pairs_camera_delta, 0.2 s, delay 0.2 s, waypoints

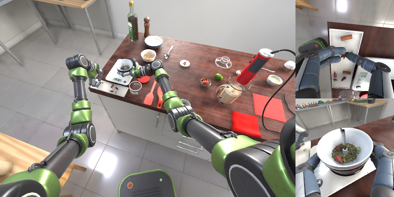R -147 -202 900, -71 -32 63, 65 -63 42, 99, tips 0 -57 145, 12 59 146, -12 58 146. L -316 -101 874, 0 56 83, 32 -79 53, 8, tips 0 14 129, 12 -6 130, -12 -15 130. Base. Head -9 56. Camera 696, 0 -55 -83

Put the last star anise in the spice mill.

R: position x=+1 y=+0 z=+0 rotation rx=+0.0 ry=-0.2 rz=+0.4 grip=-15 thumb thumb_x=+0 thumb_y=+29 thumb_z=-1 index index_x=+0 index_y=-24 index_z=+0 middle middle_x=+0 middle_y=-24 middle_z=+1 | L: position x=+70 y=-78 z=-23 rotation rx=+0.1 ry=+0.3 rz=-0.3 grip=-8 thumb thumb_x=+0 thumb_y=-2 thumb_z=-1 index index_x=+0 index_y=+1 index_z=-1 middle middle_x=+0 middle_y=+3 middle_z=-1 | base forward=+1 left=+0 turn_left=+0.0
